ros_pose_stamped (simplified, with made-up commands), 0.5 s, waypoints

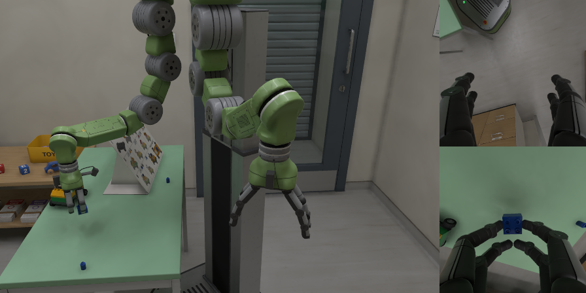R 443 -137 817, 0 1 -100, 9 100 1, 27, tips 19 -21 146, 18 21 146, -18 9 142, -18 -8 142. L 179 555 1066, 0 0 -100, -65 76 0, 126, tips 18 74 147, 18 -74 147, -18 -74 147, -18 74 147. Base. Camera 611 1027 1507, -50 -77 -40, -84 55 0
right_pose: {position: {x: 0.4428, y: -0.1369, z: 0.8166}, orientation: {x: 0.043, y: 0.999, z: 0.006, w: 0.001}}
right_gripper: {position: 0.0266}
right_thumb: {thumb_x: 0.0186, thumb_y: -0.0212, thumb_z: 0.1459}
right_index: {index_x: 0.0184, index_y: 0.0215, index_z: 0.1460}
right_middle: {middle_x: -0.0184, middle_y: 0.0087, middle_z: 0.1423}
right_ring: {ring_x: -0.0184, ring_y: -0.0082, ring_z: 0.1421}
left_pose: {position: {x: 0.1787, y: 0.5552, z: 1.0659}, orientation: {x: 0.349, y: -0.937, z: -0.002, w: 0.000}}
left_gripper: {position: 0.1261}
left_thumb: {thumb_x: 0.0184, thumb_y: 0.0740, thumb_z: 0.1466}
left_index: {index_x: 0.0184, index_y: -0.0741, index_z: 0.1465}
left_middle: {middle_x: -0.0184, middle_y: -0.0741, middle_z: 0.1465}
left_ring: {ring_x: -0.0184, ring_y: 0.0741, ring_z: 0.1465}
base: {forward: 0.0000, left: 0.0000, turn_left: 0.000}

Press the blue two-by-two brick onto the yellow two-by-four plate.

right_pose: {position: {x: 0.4477, y: -0.2896, z: 0.8513}, orientation: {x: -0.274, y: 0.962, z: -0.001, w: -0.003}}
right_gripper: {position: 0.0120}
right_thumb: {thumb_x: 0.0185, thumb_y: -0.0117, thumb_z: 0.1429}
right_index: {index_x: 0.0184, index_y: 0.0083, index_z: 0.1419}
right_middle: {middle_x: -0.0184, middle_y: 0.0078, middle_z: 0.1418}
right_ring: {ring_x: -0.0184, ring_y: -0.0080, ring_z: 0.1420}
left_pose: {position: {x: 0.1788, y: 0.5550, z: 1.0660}, orientation: {x: 0.349, y: -0.937, z: -0.002, w: 0.000}}
